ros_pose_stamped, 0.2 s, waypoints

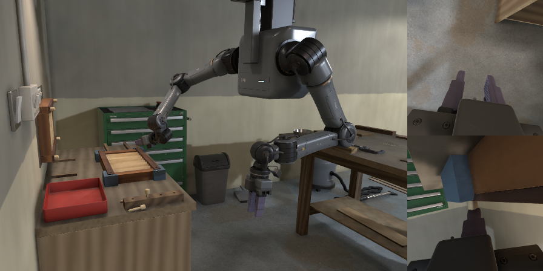R 448 -560 80, 46 -83 -31, 88 48 0, 0. L 229 257 -8, 11 3 -99, -4 -100 -3, 35. Base. Camera 817 1085 458, -41 -89 -20, -91 42 2
right_pose: {position: {x: 0.4482, y: -0.5603, z: 0.0805}, orientation: {x: 0.412, y: 0.698, z: -0.300, w: 0.503}}
right_gripper: {position: 0.0000}
left_pose: {position: {x: 0.2292, y: 0.2571, z: -0.0084}, orientation: {x: -0.998, y: 0.019, z: -0.053, w: 0.016}}
left_gripper: {position: 0.0345}
base: {forward: 0.0000, left: 0.0000, turn_left: 0.000}

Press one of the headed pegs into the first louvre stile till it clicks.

right_pose: {position: {x: 0.4425, y: -0.5555, z: 0.0711}, orientation: {x: 0.414, y: 0.706, z: -0.296, w: 0.492}}
left_pose: {position: {x: 0.2270, y: 0.2604, z: -0.0077}, orientation: {x: -0.998, y: 0.019, z: -0.053, w: 0.018}}
base: {forward: -0.0001, left: -0.0001, turn_left: 0.000}
